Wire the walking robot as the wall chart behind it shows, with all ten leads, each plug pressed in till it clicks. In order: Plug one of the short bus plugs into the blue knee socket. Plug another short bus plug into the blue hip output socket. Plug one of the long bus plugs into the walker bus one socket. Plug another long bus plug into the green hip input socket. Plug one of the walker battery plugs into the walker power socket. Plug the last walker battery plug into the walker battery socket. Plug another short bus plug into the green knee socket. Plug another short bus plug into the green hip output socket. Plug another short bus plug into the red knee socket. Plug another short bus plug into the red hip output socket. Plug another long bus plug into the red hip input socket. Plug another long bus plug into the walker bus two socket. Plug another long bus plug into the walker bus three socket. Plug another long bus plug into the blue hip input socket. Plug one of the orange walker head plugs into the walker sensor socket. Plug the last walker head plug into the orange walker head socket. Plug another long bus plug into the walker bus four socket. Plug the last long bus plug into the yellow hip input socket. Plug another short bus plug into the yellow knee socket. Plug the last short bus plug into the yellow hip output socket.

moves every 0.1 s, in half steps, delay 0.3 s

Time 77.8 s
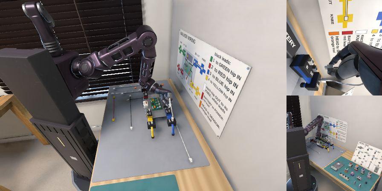C537 R527626390521569430596474503000t511531604i516547605m506538553r492536547l482535543e498536406

R498500501
R498506499499504498500e502508508
R498512499501508496500e504516515
R498514499501510496500e505520517
R498516499501510496500e507520517
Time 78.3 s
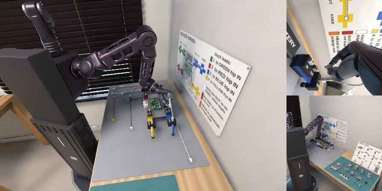C537 R527626390521569430597474503000t511531604i516547605m506538553r492536547l482535543e498536406

R498514499e504516515
R498510499e502512514
R498504501e500506508
Re499502504
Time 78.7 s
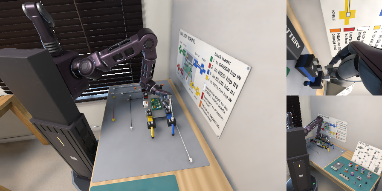C537 R527630390518568429596471496000t511531604i516547605m506538553r492536547l482535543e500540410

hold
hold
hold
R500500500e500502506
